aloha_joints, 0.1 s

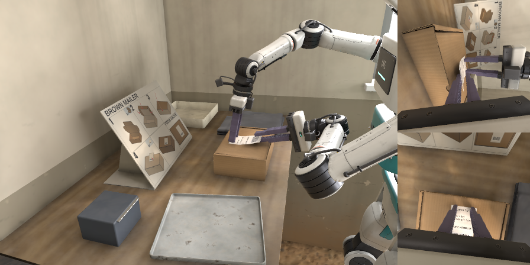R joints 105 8 -118 70 -75 67 56, 578 -43 94, 17 1 -99, 2 -100 0, 38. L joints 52 13 -95 115 -22 -95 0, 482 -44 102, 94 -14 -30, 30 1 95, 13. Torso joints 385. Base. Camera 328 921 537, 34 -85 -39, -93 -36 -5
[0.905, 0.219, -1.652, 2.013, -0.385, -1.664, -0.004, 0.10, 1.834, 0.142, -2.053, 1.218, -1.302, 1.164, 0.974, 0.30, 0.385, 0.000, 0.000, 0.000]

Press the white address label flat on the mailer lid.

[0.905, 0.218, -1.651, 2.015, -0.382, -1.664, -0.005, 0.10, 1.826, 0.142, -2.057, 1.214, -1.306, 1.155, 0.971, 0.30, 0.384, 0.000, 0.000, 0.000]
